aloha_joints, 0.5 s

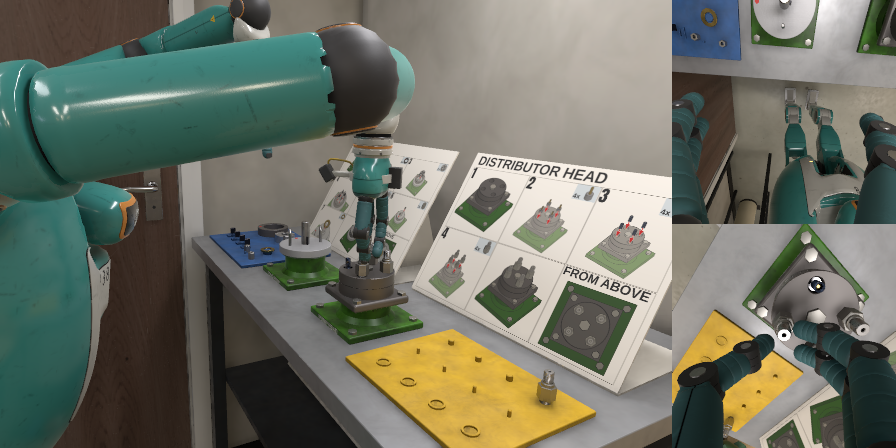R joints 104 45 -81 81 102 -87 14, 522 -95 133, -1 1 -100, 73 69 0, 15, tips 0 -17 145, 12 16 146, -12 16 146. L joints 109 64 -67 99 -68 104 -27, 432 173 274, 0 0 -100, 0 -100 0, 126, tips 0 75 145, 12 -74 147, -12 -74 147. Torso joints 478. Base. Camera 109 -726 355, 48 85 -23, 87 -49 2
[1.904, 1.116, -1.165, 1.731, -1.192, 1.814, -0.468, 1.00, 0.000, 0.075, 0.145, 0.012, -0.074, 0.147, -0.012, -0.074, 0.147, 1.809, 0.784, -1.411, 1.408, 1.784, -1.523, 0.237, 0.12, 0.000, -0.017, 0.145, 0.012, 0.016, 0.146, -0.012, 0.016, 0.146, 0.478, 0.000, 0.000, 0.000]

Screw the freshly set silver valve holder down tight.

[1.909, 1.119, -1.162, 1.733, -1.190, 1.817, -0.465, 1.00, 0.000, 0.075, 0.145, 0.012, -0.074, 0.147, -0.012, -0.074, 0.147, 1.777, 0.758, -1.342, 1.388, 1.736, -1.567, -0.933, 0.12, 0.000, -0.017, 0.145, 0.012, 0.016, 0.146, -0.012, 0.015, 0.147, 0.477, 0.000, 0.000, 0.000]
